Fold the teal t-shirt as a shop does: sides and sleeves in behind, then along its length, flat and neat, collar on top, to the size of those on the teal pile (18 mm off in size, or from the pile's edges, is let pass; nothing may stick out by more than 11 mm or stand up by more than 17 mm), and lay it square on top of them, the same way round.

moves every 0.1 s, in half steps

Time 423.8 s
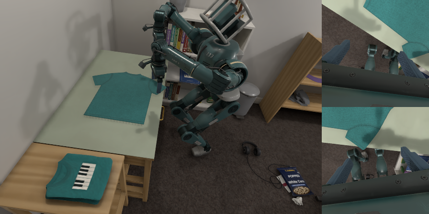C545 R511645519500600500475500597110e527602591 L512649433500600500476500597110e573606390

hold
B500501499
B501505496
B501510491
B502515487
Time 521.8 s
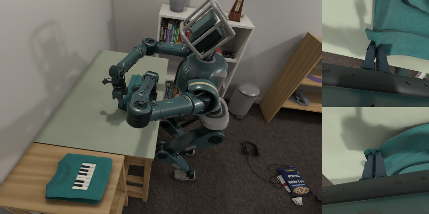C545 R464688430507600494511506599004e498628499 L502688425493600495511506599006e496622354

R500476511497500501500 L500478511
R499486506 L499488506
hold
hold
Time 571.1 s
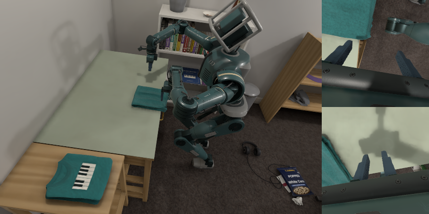C545 R505687524500600500511500599029e554624580 L541686441500600500599500488099e541625368

B444530500
B448528500
B454524500
B461521500
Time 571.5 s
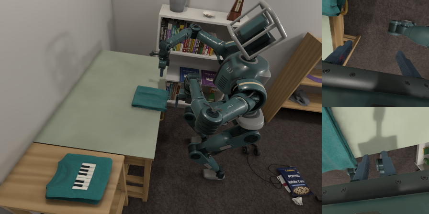C545 R525687511500600500511500599029e575624565 L561686427500600500599500488099e562625353

B470516500
B480511500
B490505500
hold
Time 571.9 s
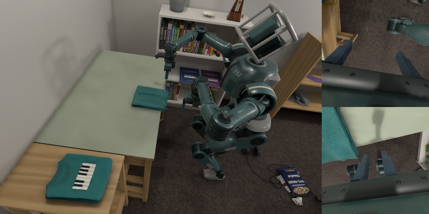C545 R532687506500600500511500599029e584624559 L568686422500600500599500488099e571625347

hold
hold
hold
hold
R501500498
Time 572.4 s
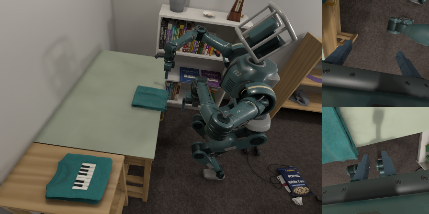C545 R532687506500600500511500599029e584624559 L568686422500600500599500488099e571625347

R501502494497502501500
R501506483493504501500
R501508472488506502500e500500500
R503510462485510500500e497500497
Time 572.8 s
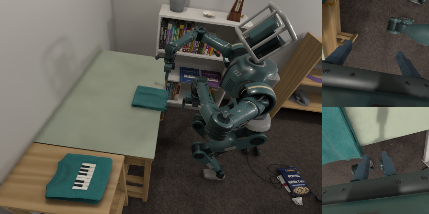C545 R532688503500600495514505599029e584625559 L568686422500600500599500488099e571625347

R504510451480514500500e497502497
R508512442476516500500e498508499
R510510432472520499500e498506499
R512508422467524496500e498506499
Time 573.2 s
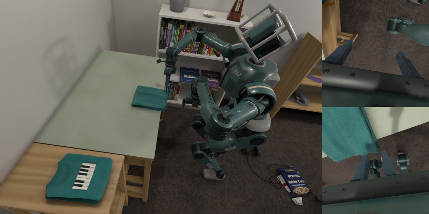C545 R534691488498597476528524593029e583626558 L568686422500600500599500488099e571625347

R512506416462526492500e495508496
R515502410459530489500e496516498
R518494408456536485500e496516498
R519488406453540482500e495512496
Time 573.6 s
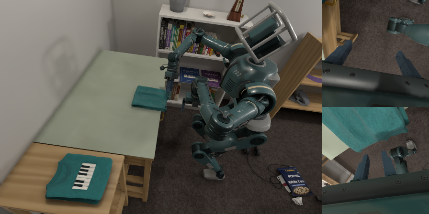C545 R537690469496585448552546572029e582628557 L568686422500600500599500488099e571625347

R519480406451542477500e495514496
R518476408447544471500e495516496
R517468411446546464500e495514496
R513462420446550459500e494516493
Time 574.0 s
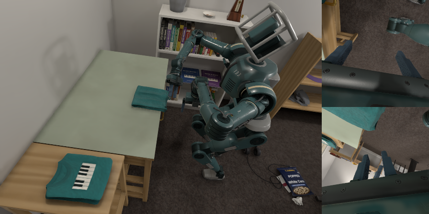C545 R540685449491561422581550530029e581631556 L568686422500600500599500488099e571625347

R506458431446552455500e494518493
R499456441445552450500e495518496 Le501496498
R494458454444552448500
R487464468444554443500
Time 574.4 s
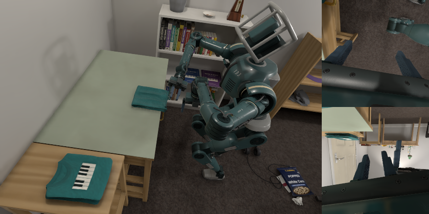C545 R540676438475533409596518480029e580634555 L568686422500600500599500488099e571624347

R481468483445554441500
R476476494446554439500e495520496
R475486509446554439500e495518491
R473496521447554440500e496516494
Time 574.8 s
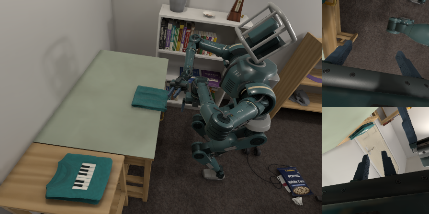C545 R535672438448514415576461448029e579638553 L568686422500600500599500488099e571625347

R475506533448556443500e495518491
R477518542451556446500e496520494
R482524551454554450500e497518492
R488530558457554453500e497516492
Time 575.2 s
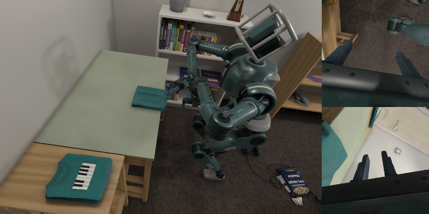C545 R531676447423513438529420447029e578642552 L568686422500600500599500488099e571624347

R495536563459554458500e496514494
R502538566464552463500e498516490
R508540567469550467500e498516490
R515538565471548472500e498516490
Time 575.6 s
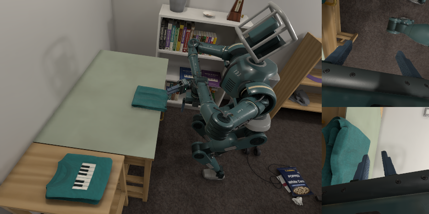C545 R532683460410521462493407464029e578645551 L568686422500600500599500488099e571624347

R521536563475546476500e497514492
R521530562480544481500e497512492
R523526558483540484500e498510495
R525524552486536487500e498510495
